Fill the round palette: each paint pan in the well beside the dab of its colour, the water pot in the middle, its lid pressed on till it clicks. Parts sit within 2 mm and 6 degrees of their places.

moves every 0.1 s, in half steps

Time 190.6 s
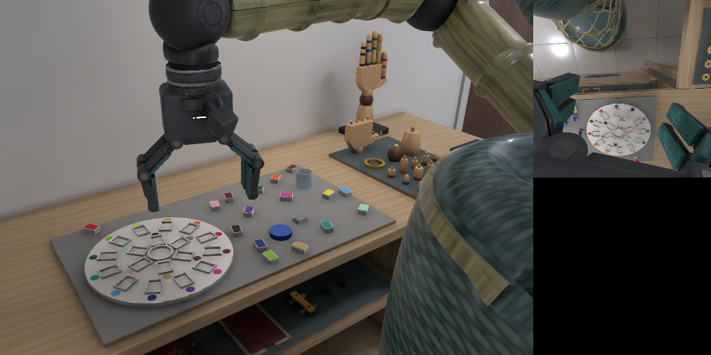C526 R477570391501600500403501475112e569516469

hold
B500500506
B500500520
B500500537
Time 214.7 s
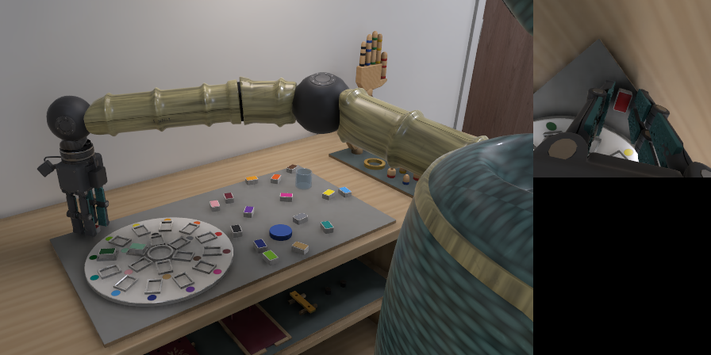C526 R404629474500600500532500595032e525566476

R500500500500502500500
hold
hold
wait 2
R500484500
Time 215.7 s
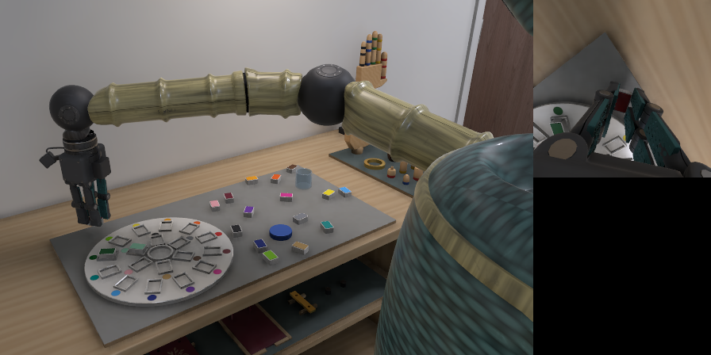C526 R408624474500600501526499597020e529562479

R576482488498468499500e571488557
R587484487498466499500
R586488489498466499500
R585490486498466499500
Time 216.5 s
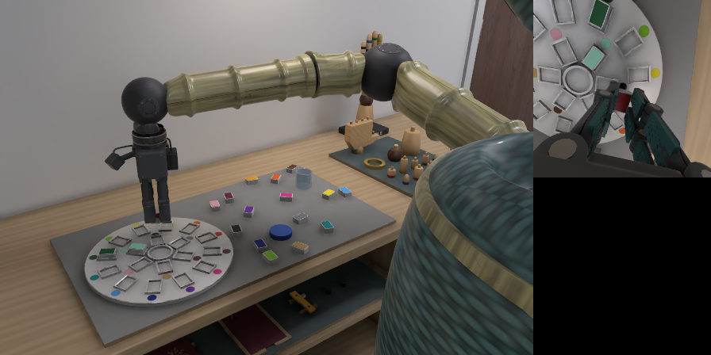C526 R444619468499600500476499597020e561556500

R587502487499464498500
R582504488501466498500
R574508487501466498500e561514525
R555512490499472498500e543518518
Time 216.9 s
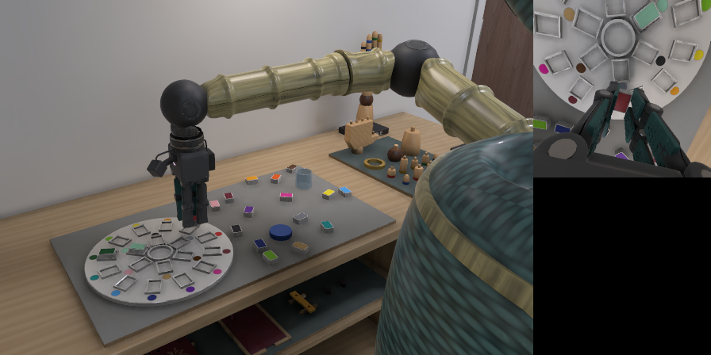C526 R462620465499600501451499587020e576557506

R535516495499482498500
R515510498498490499500
R505502497500496500500
hold
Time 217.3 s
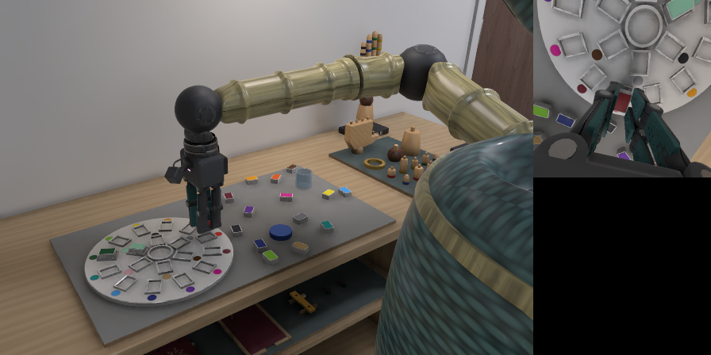C526 R467622464500600500443500582020e580559507

hold
hold
hold
R501512498
R501524496
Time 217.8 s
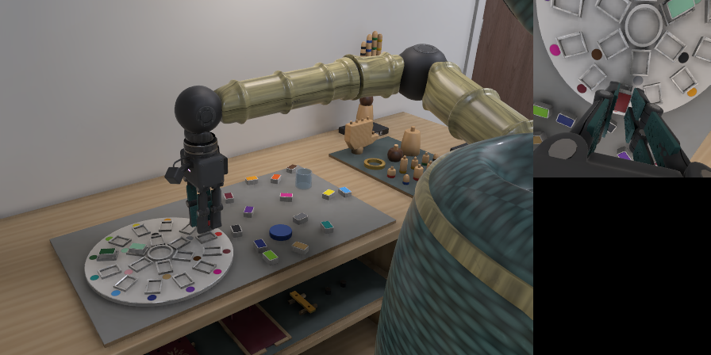C526 R467623464500600500443500582020e580559507

R501528498
R500522500
R500512500
hold
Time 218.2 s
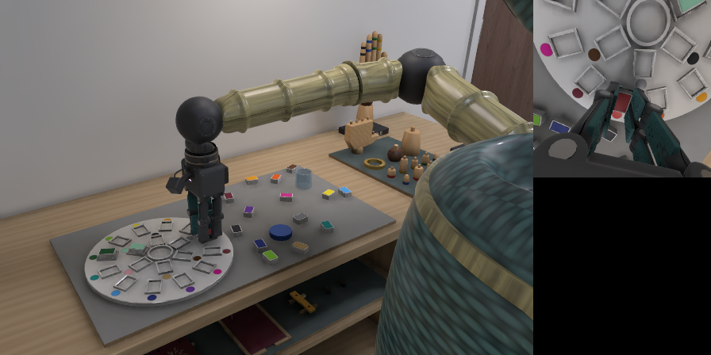C526 R467627464500600500443500582020e579561507

hold
R500502500500500500510
R500498500500500500505
R500490500
R502480501
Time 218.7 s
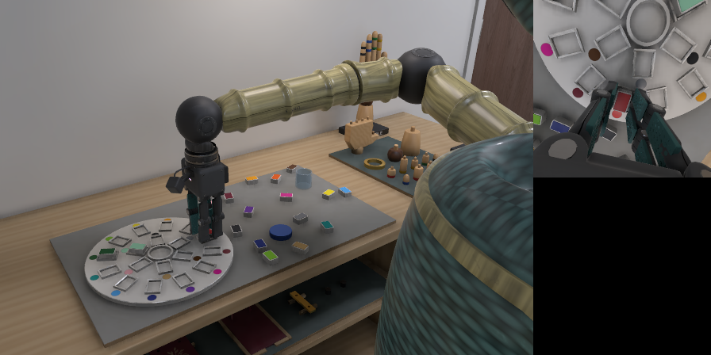C526 R467626464500600500443500582025e580561507

R513472512500508500500
R527468530500518500507
R546478552500526500500
R561492565500528500500e576500517
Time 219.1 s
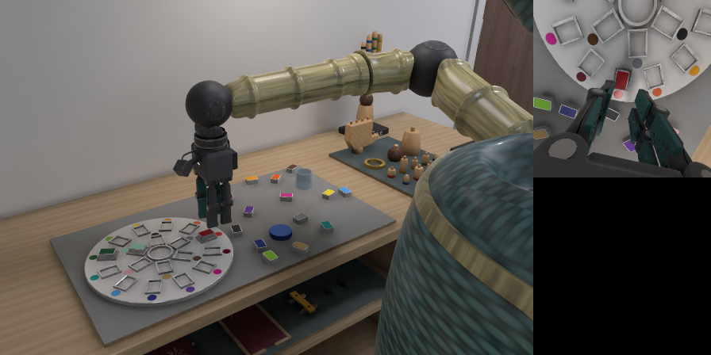C526 R473621470500600500453499589032e587557509

R567502573498530499500e584512519
R567504574498532499500
R568504575501532498500
R567502573501530498500
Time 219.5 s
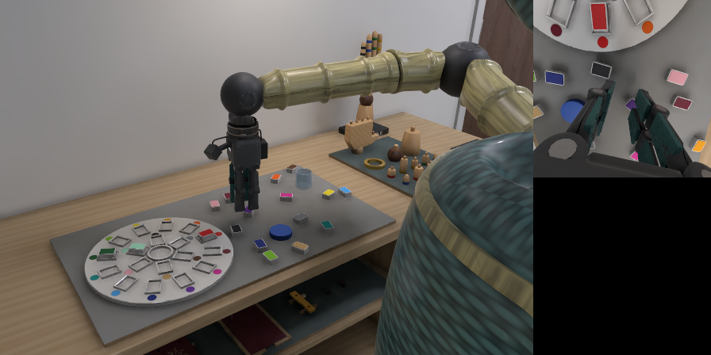C526 R486621484499600500473500596032e606558512

R567504573500530500500e578510505
R567506573500532500500
R564510570501532498500
R557510564501530498500
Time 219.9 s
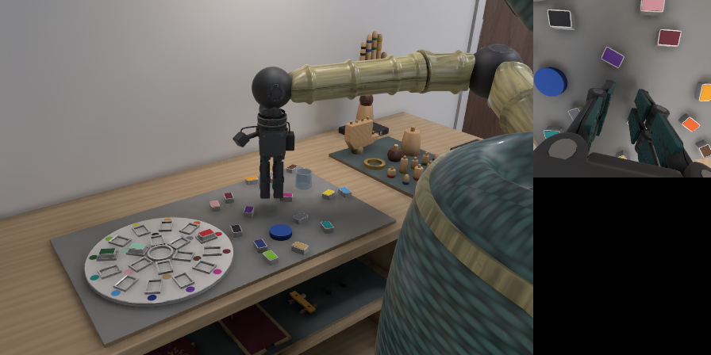C526 R502623502500600499499501600032e623560512

R543516547502524499500
R529516531502518501500
R513512514
hold
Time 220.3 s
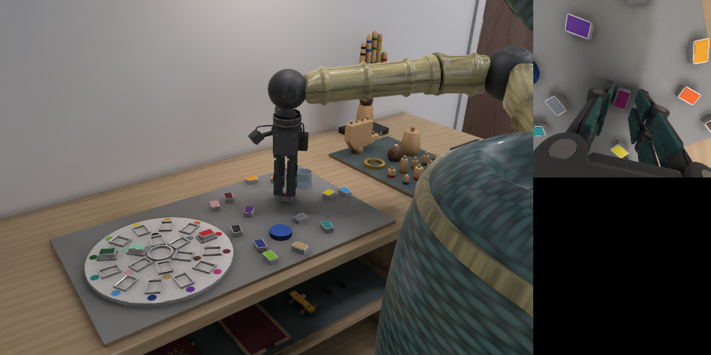C526 R510626509499600500513500599032e630561512

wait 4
R498500499
hold
R498500499
hold
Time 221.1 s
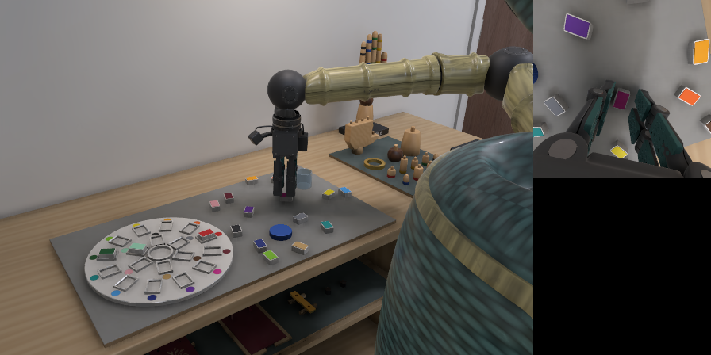C526 R509626509500600500512500599032e630561512

hold
R502504499
R507512498500502500500
R505518497
R501518498e501516502
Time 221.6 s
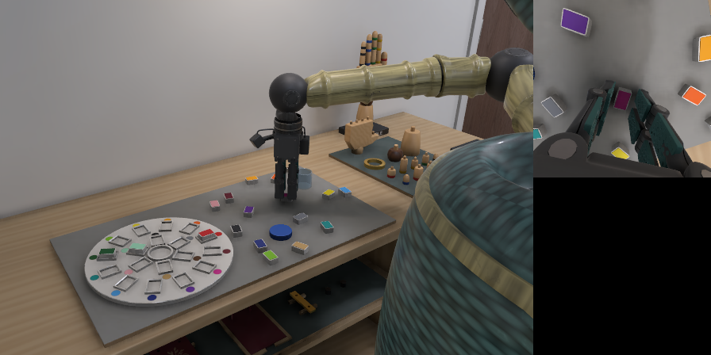C526 R510628509499600500513500599032e631562512

R498512499
R500504500500500500484
R500498500500498500500
hold
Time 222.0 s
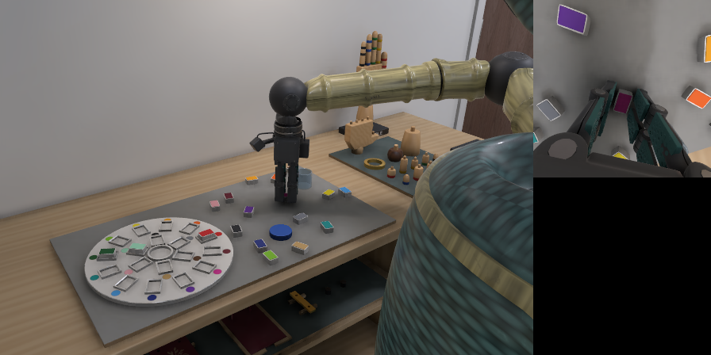C526 R510630509500600500513500599020e631564512

hold
hold
hold
hold
R500484500
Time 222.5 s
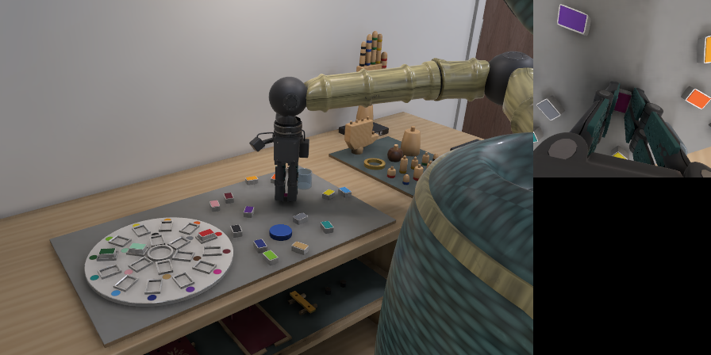C526 R510630509500600500512500599020e631564512

R499468498
R489466480500502500500
R476476458501506498500
R460484433501510498500
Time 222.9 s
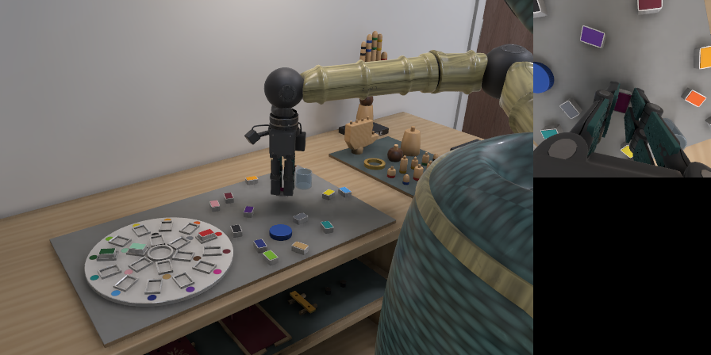C526 R507623503500600500516500599020e628560512

R449488413500512500500e442484500
R446492404500512500500e432490500
R444494403498512499500
R444494402498510501500
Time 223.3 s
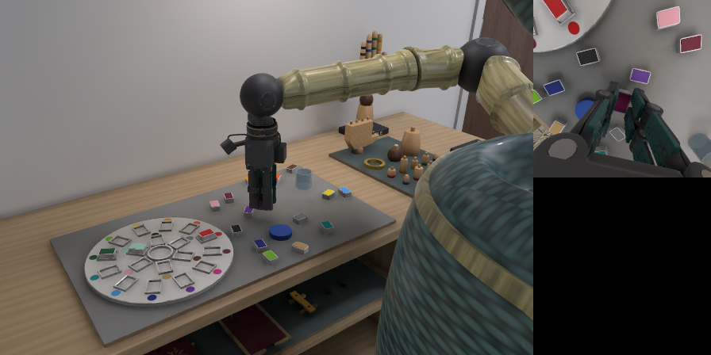C526 R494622483501600500524500597020e613556512

R444494402499510502500
R444496402500512500500e416488489
R444498402498512499500
R444500403498512501500
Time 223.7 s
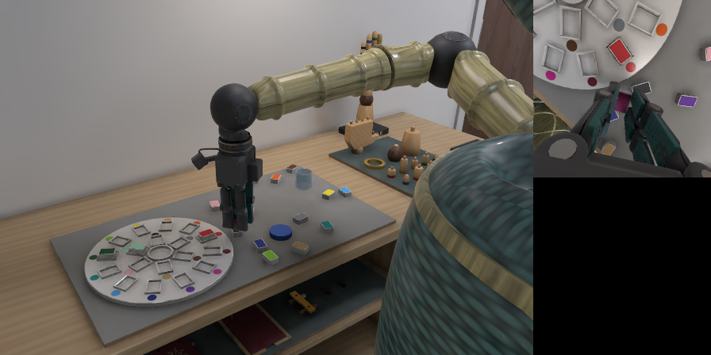C526 R484621464501600500532500595020e595553509

R446500404499512502500
R447502406500512500500e412488473
R451504416500510500500e422498476
R465508438499508502500
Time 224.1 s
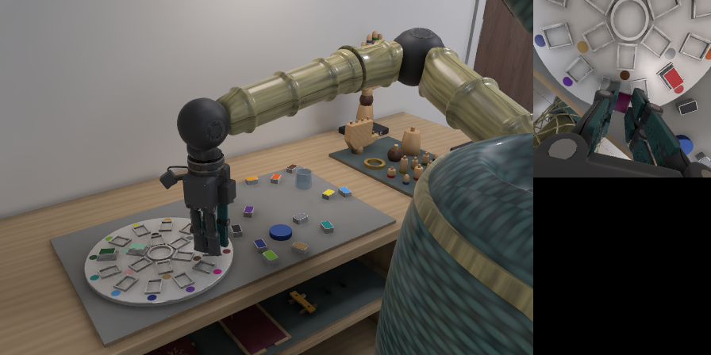C526 R471622442501600501540499591020e576550504

R478508461499508502500
R489506480
hold
hold
